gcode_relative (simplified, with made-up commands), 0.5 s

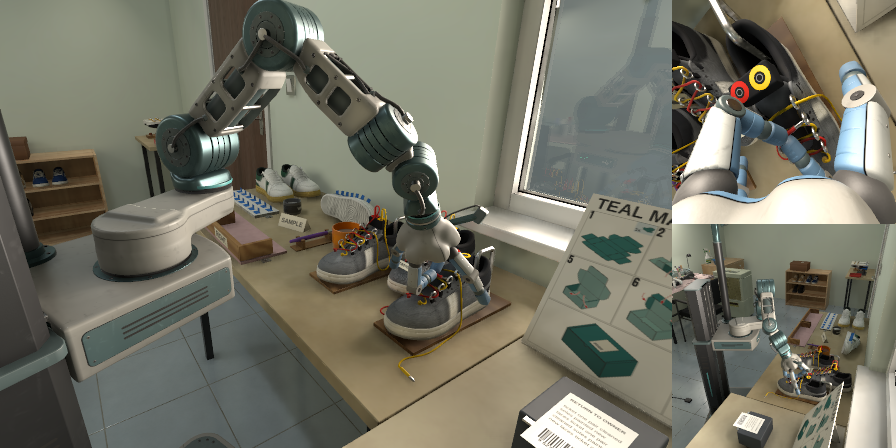R 430 -358 90, 43 -5 -90, -89 13 -43, 0, tips 0 -8 128, 98 0 155, 0 8 128, -98 0 156. Base. Camera -229 -583 456, 77 54 -35, 58 -82 0

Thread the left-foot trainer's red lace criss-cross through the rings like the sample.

G91 G1 X-0.6 Y-18.9 Z0.0 A3.5 B-1.0 C-10.1 S0.0
